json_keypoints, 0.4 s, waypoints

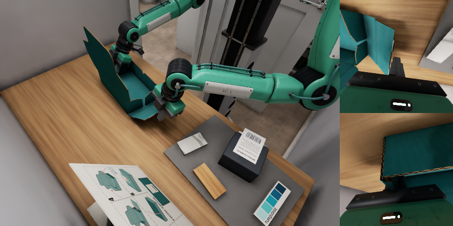R 415 -318 24, 51 -5 -86, 9 100 0, 9. L 444 50 82, 15 -16 -98, 9 98 -15, 0. Base. Camera 736 354 642, -46 -42 -78, -72 69 6
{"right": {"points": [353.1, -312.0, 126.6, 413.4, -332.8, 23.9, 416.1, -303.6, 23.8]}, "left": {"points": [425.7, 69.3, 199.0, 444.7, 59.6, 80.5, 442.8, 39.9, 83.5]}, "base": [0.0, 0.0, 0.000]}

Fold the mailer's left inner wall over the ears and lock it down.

{"right": {"points": [352.4, -312.6, 118.8, 414.8, -332.0, 17.3, 417.1, -305.3, 17.1]}, "left": {"points": [421.1, 21.3, 235.3, 440.9, 12.6, 116.9, 439.1, -7.2, 119.7]}, "base": [0.1, 0.0, 0.000]}
